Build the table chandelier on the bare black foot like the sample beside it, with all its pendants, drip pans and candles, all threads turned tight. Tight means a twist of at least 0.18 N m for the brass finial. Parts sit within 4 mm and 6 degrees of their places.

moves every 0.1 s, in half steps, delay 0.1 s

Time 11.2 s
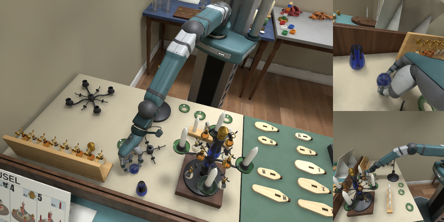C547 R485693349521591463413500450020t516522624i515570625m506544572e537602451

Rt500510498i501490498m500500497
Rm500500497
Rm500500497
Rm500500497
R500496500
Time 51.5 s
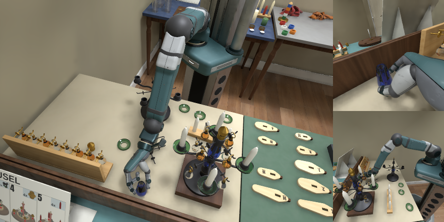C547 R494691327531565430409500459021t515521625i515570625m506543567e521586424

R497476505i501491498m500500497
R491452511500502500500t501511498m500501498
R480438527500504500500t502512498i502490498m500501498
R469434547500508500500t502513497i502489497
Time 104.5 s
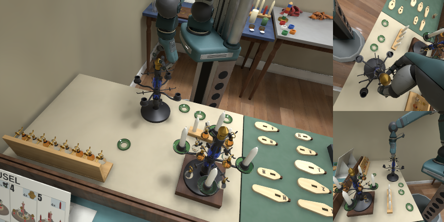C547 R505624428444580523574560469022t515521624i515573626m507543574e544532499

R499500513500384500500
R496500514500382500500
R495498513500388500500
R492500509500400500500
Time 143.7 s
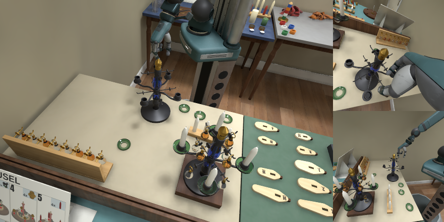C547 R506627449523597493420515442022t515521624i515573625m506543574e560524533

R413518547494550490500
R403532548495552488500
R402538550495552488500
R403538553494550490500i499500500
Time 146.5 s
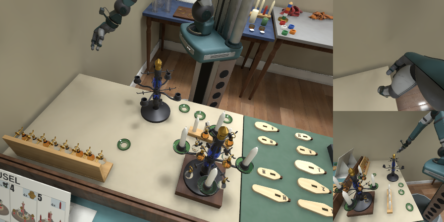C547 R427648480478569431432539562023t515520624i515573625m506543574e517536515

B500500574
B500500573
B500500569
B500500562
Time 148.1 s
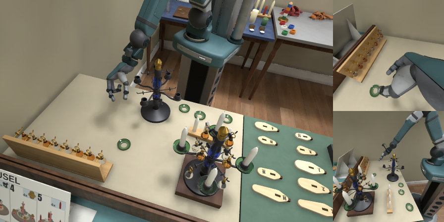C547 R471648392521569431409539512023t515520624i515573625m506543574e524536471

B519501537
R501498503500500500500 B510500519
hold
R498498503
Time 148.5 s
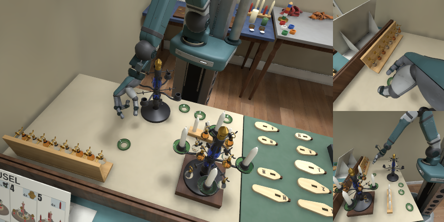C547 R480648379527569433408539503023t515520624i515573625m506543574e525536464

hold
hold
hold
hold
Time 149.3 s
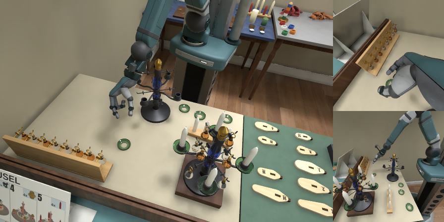C547 R471651380523568430412545514023t515520624i515573625m506543574e521539463

R421530510497532485500
R418532510496534486500
R415536511494534487500
R411536511493534489500
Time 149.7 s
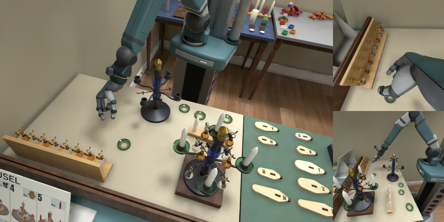C547 R454658382513564424422554532023t515520624i515573625m506543574e512545459

R410540508489534491500
R408542507487532495500
R405542505487528499500
R402536501487524502500
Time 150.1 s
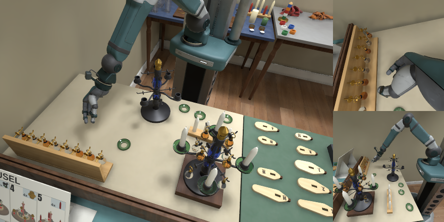C547 R435666382498556417434561543023t515520624i515573625m506543574e501556456

R400532498489520503500
R396528496491518504500
R397526494491514504500
R397524494493512505500
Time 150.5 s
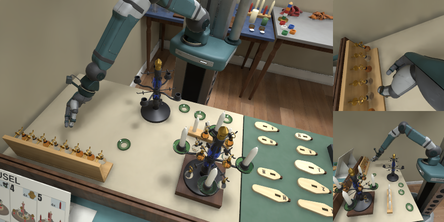C547 R414672381486550415439563547023t515520624i515573625m506543574e491569453

R400520493494510506500
R406518492495510504500
R425514494495508504500
R446510497
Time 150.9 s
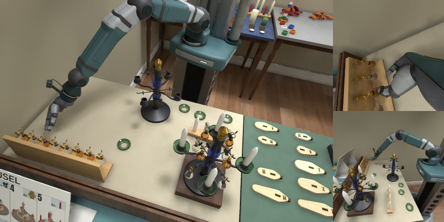C547 R395676379479547414440563549023t515520624i515573625m506543574e484584453

R470504499498502503500
hold
hold
R499498502500500500500
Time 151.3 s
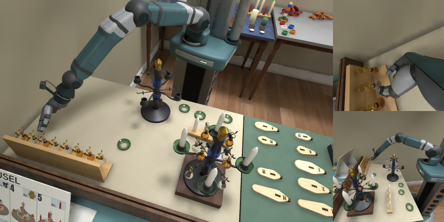C547 R391677379478546414440563549023t515520624i515573625m506543574e482587453

hold
hold
R499508486500498500500
R496516470
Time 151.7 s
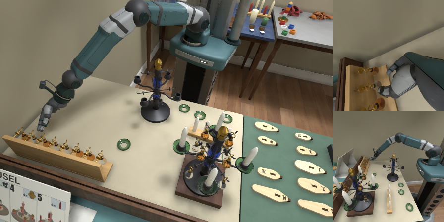C547 R391677378478546414440563549023t515520624i515573625m506543574e482588453

R495522460500496500500
R493520459
R495516469500496500500
R496510479
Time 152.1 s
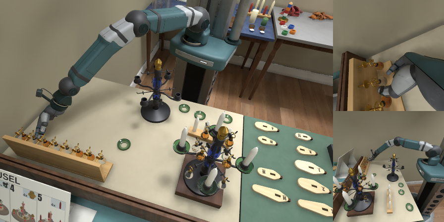C547 R390681370481546414439563548023t515520624i515573625m506543574e482598450

R497504489
R499502497
hold
hold
Rt500505500i500495500
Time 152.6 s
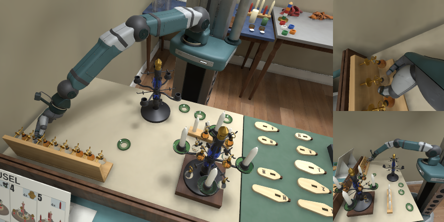C547 R389682369481546413438563547023t515520624i515573625m506543574e482601449

hold
Ri500494500
Rt500504500i500494500
Rt500504500i500494500
Rt500501500i500499500
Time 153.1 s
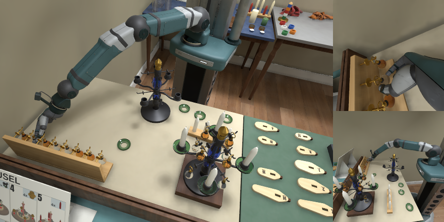C547 R389682369481546413438563547015t515526624i515567626m506543574e482601449

Rt501503499i501496499
Rt501507498i502492497m500500497
hold
Rt500508498i501492498m500500497
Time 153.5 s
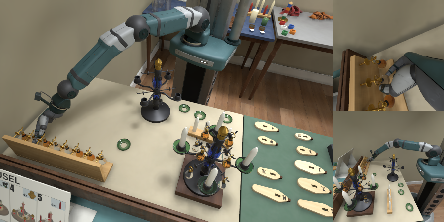C547 R389682369481546413438563547013t515526624i516565625m506543572e482601449

Rm500500497
Rm500500497
Rm500500497
hold
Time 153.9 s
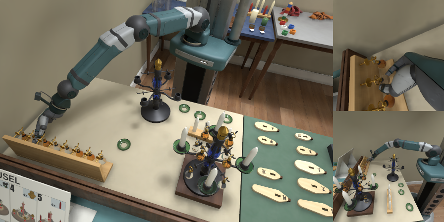C547 R389682369481546413438563547013t515527624i516566625m506543568e482601449

Rt501507499m500500497
R501498498
hold
Rm500501497
hold
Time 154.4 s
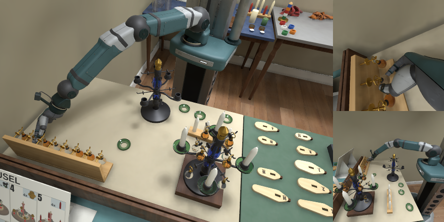C547 R389682369481546413438563547013t515527624i516565625m507544564e482600449

hold
R501490505
R503482511
R506484522500502500500
R513496530
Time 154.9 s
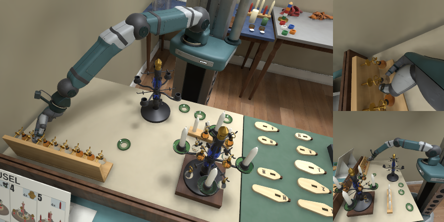C547 R390680370481546413438563547013t515527624i516565625m507544563e482596450

R524502530506496501500
R537502524511486504500
R561504519522474506500
R585506517530462508500
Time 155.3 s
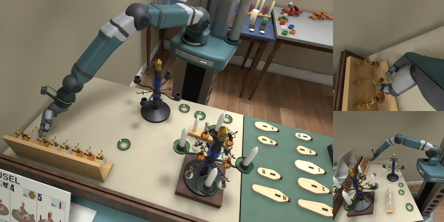C547 R396680376485551415434559547013t515527624i516565625m507544563e484586451

R598506515534452508500
R600506514537448508500
R600504511538444506500
R599502508537444503500
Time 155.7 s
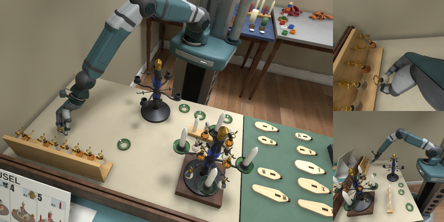C547 R419682381511572432415543532013t515527624i516565625m507544563e490574451

R595500506536444502500
R592498504535442499500
R589496502535440499500
R587496501532440497500
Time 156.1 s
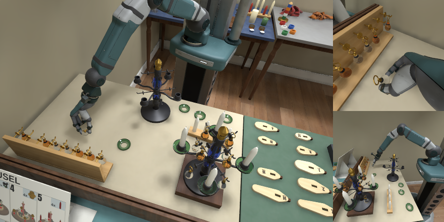C547 R437682383531585457408537508013t515527624i516565625m507544563e496567450

R582494501530440496500
R581494500529440494500
R577490498529440494500
R575490497528440491500
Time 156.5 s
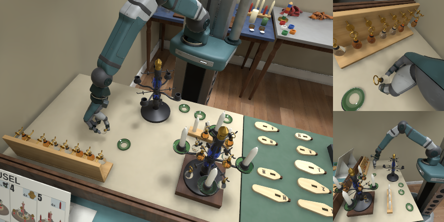C547 R454682385544589493412541477013t515527624i516565625m507544563e501564447

R573490498527440490500
R570490499525440489500
R567490499524440486500
R567490499524440486500
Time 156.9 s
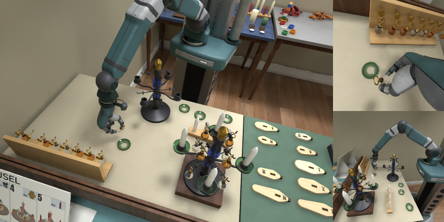C547 R469679386545584529432554451013t516527624i516565625m507544563e506565443

R564490500522440485500
R563490504521440484500
R561490507520440481500
R560490509521440480500
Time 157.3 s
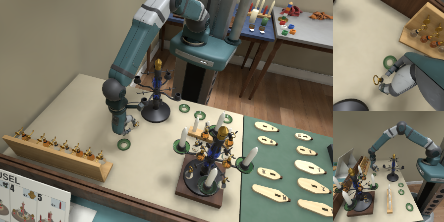C547 R483677388535573559464569437013t516527624i516565625m507544563e510568438

R556490511519440479500
R555492513517440478500
R551492516517442475500
R550492517518442473500
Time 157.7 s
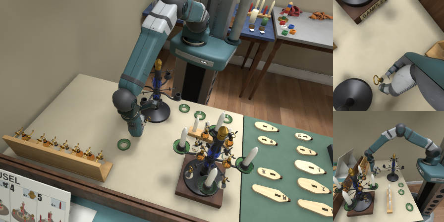C547 R494674391514560579504579439013t516527624i516565625m507544563e516571433

R546492520516442472500
R545492521515444470500
R543492525516444468500
R542492527516446468500
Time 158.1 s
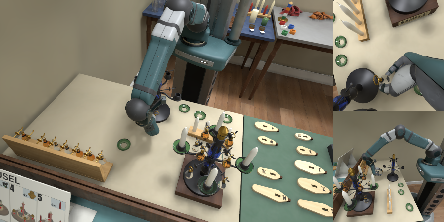C547 R503672395490550586542581459013t516527624i516565625m507544563e521574429

R537492528514448467500
R531492530514452467500
R524494526511462472500
R516496516509474480500
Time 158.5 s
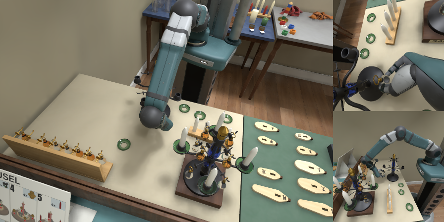C547 R510670401470546584571569487013t516527624i516565625m507544563e525575427

R507498508504488489500
R502500504502496497500
hold
hold
